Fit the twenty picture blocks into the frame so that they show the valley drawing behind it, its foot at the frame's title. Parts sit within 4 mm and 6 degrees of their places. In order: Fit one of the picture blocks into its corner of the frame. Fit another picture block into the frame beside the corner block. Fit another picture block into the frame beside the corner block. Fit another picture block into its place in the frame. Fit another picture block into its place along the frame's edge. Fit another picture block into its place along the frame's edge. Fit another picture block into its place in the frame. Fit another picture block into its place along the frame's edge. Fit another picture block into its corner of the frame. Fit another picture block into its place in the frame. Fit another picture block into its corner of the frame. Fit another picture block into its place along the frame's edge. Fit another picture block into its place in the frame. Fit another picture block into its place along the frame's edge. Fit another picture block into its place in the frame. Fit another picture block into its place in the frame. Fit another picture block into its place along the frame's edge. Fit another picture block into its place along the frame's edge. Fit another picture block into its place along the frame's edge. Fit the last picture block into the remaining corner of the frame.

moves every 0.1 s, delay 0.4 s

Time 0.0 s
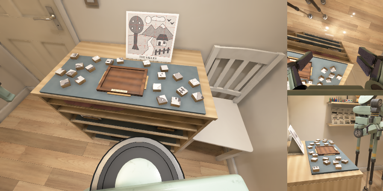C553 R400558289500600500401500490120e425539213 E494553

hold
B501502499
B503506496
B506513492
B509520487
B513526483
B516531480
B518534478
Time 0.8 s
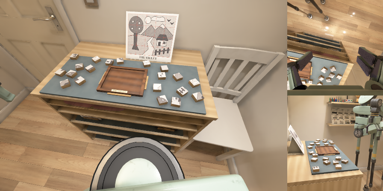C553 R400558289500600500401500490120e425539212 E494553

B519538474
B520541473
B521542472
B522542472
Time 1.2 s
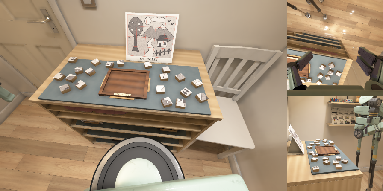C553 R400558289500600500401500490120e427539211 E494553

B521542472
B520539474
B519537475
B517533479
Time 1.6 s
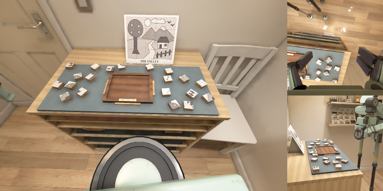C553 R400558289500600500401500490120e427539211 E494553

B514529482
B511523485
B508517488
B505511492
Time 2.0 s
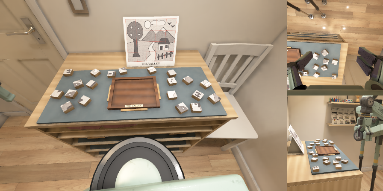C553 R400559289500600500401500490120e427539211 E494553

hold
hold
hold
hold
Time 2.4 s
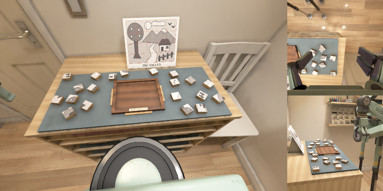C553 R400559289500600500401500490120e426539212 E494553

hold
hold
hold
E504494
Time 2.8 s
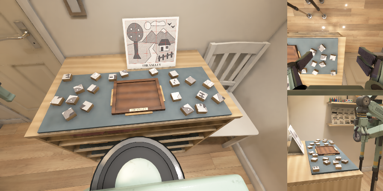C553 R400558289500600500401500490120e425539213 E494553

E515479
E524465
E524466
hold
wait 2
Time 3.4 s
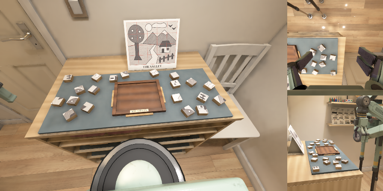C551 R401559290500600500400500491120e425539213 E495552

hold
hold
hold
R501501501500500500460
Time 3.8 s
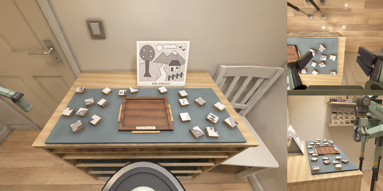C545 R407561297500600500400500499120e424542218 E500545

R504507506500501500460
R509516513500503500460e499500503
R516529525500505500460e498499507
R523540534500507500460e494503515
R527548540500509500460e489510523
R529551543500509500460e487515529
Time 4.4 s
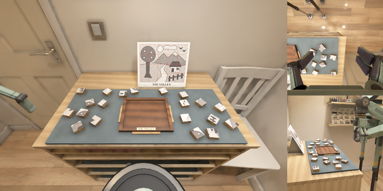C545 R408563298500600500400500500114e423542219 E500545

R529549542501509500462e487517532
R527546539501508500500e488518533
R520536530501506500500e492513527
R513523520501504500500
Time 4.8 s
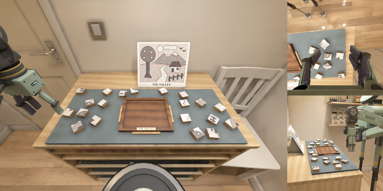C545 R417581313500600499401500511079e421544225 E500545

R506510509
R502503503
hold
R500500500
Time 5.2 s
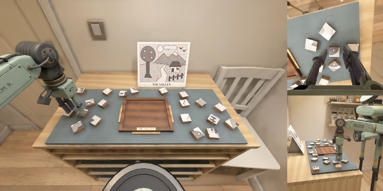C545 R426596326500600499402500520047e416550238 E500545

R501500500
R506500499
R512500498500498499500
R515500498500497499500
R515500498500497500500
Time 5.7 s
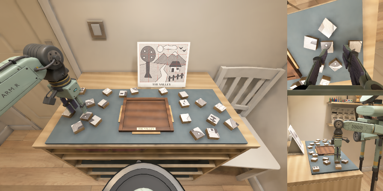C545 R428599328500600500402500522046e416551240 E500545

R510500499
hold
hold
hold
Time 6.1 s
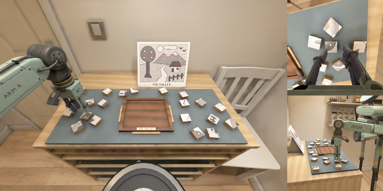C545 R431599328500600500402500520046e416551240 E500545

R500504499
R500507499
R500508500500501500500e500500499
R500509501
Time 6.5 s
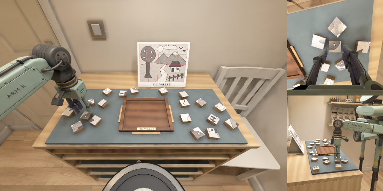C545 R435599328500600500402500519046e416550240 E500545

R500512500
R500513500
R500509500
hold
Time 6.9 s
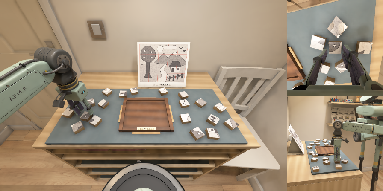C545 R435601327500600500402500519046e416551240 E500545

hold
R500500500500500500485
hold
hold
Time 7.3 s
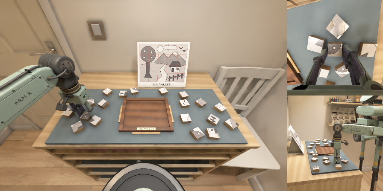C545 R435606327500600500402500519046e415553240 E500545

hold
hold
hold
hold
hold
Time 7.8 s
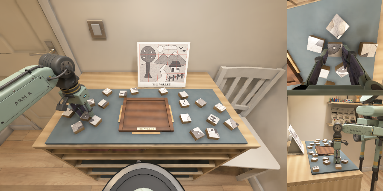C545 R435606327500600500402500520040e415553240 E500545

R500498500
R500487500
R501477500
R507474503500499500500e504485505
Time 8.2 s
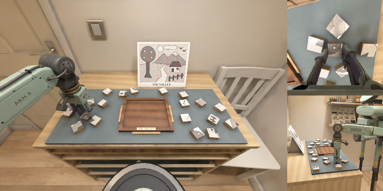C545 R435606327500600500402500520039e415553240 E500545

R516479507500498500500e505483510
R530487513500496500500
R542494517500495500500
R549499520500495500500e506487534
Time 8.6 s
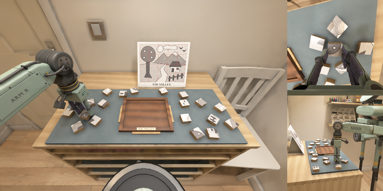C545 R435601327500600500402500519039e415552240 E500545

R553500521500495499500e505495540
R553501521500494499500e505503545
R554502522500494499500
R550503521500494500500e510503545
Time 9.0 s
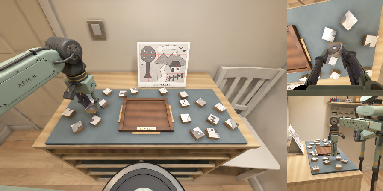C545 R446595332500600500401499515039e417545247 E500545

R547503519501495500500e511507544
R537503515501496499500e510506534
R523502509500497499500
R511501504
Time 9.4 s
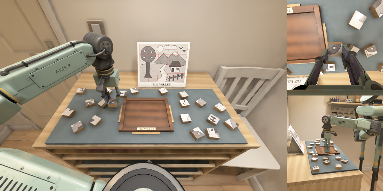C545 R468596341500600500400500506039e420544265 E500545

hold
hold
hold
R499506500
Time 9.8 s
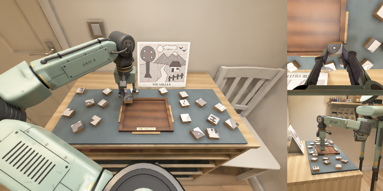C545 R483597347500600500400500500039e424545280 E500545

R499512500
R499516500
R499514501
R499510501
